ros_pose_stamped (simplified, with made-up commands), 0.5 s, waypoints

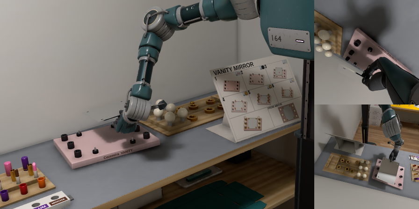R 318 -563 151, -16 -98 10, -2 -10 -100, 0, tips 15 40 124, 23 51 126, 7 53 124, -10 42 56, -22 42 51. Base. Camera 1014 718 677, -53 -79 -32, -82 57 -7
pose: {position: {x: 0.3179, y: -0.5635, z: 0.1508}, orientation: {x: -0.051, y: -0.670, z: 0.739, w: 0.059}}
gripper: {position: 0.0000}
thumb: {thumb_x: 0.0149, thumb_y: 0.0400, thumb_z: 0.1241}
index: {index_x: 0.0231, index_y: 0.0514, index_z: 0.1255}
middle: {middle_x: 0.0071, middle_y: 0.0529, middle_z: 0.1241}
ring: {ring_x: -0.0103, ring_y: 0.0418, ring_z: 0.0564}
little: {little_x: -0.0219, little_y: 0.0420, little_z: 0.0512}
base: {forward: 0.0000, left: 0.0000, turn_left: 0.000}

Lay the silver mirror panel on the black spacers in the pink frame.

pose: {position: {x: 0.3625, y: -0.5670, z: 0.1278}, orientation: {x: -0.043, y: -0.668, z: 0.741, w: 0.048}}
thumb: {thumb_x: 0.0217, thumb_y: 0.0789, thumb_z: 0.1002}
index: {index_x: 0.0177, index_y: 0.0310, index_z: 0.1152}
middle: {middle_x: 0.0044, middle_y: 0.0364, middle_z: 0.1144}
ring: {ring_x: -0.0102, ring_y: 0.0437, ring_z: 0.0555}
little: {little_x: -0.0214, little_y: 0.0417, little_z: 0.0514}
base: {forward: 0.0001, left: 0.0000, turn_left: 0.000}
